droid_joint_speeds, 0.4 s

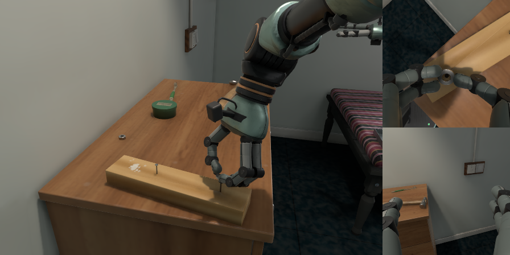R joints 2 24 91 103 -32 11, 624 -257 1172, 85 53 -7, 53 -85 1, 126, tips 0 -75 146, 12 74 147, -12 74 147. L joints -36 71 111 -141 72 30, 294 543 1013, -1 35 -94, 100 0 -1, 15, tips 0 18 130, 12 -14 131, -12 -15 130. Torso joints 944. Camera -17 803 1311, 76 -48 -44, -53 -85 1

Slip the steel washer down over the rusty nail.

[0.00, 0.00, 0.00, 0.00, 0.00, 0.00, 0.00, 0.000, 0.000, 0.000, 0.000, 0.000, 0.000, 0.000, 0.000, 0.000, 0.06, -0.13, -0.04, -0.07, 0.05, -0.09, 1.00, 0.000, 0.000, 0.000, 0.000, 0.000, 0.000, 0.000, 0.000, 0.000, 0.000]
